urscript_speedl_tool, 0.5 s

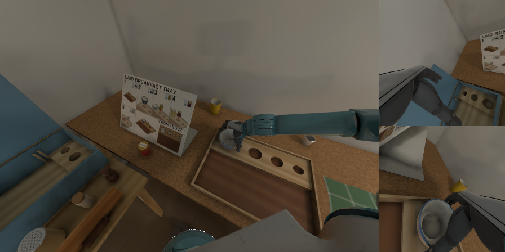R 201 496 378, 0 100 0, -28 0 96, 96, tips 15 -24 116, 21 119 116, 4 118 118. L -486 110 198, 0 100 0, 54 0 -84, 96, tips 15 12 123, 21 -106 124, 4 -106 125. Base. Head -18 47. Camera 551, 0 73 68, 100 0 0

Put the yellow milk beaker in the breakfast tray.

speedl(in_tool([-0.001, 0.002, -0.040, 0.00, 0.00, 0.00]), a=5) # right
rq_move(0) # right
set_thumb([-0.001, -0.003, -0.001]) # right
set_index([0.000, 0.000, 0.000]) # right
set_middle([0.000, 0.002, -0.002]) # right
speedl(in_tool([0.000, 0.000, 0.000, 0.00, 0.00, 0.00]), a=5) # left
rq_move(0) # left
set_thumb([0.000, 0.000, 0.000]) # left
set_index([0.000, 0.000, 0.000]) # left
set_middle([0.000, 0.000, 0.000]) # left
set_base([0.000, 0.000, 0.000])
set_head([0.00, 0.00])
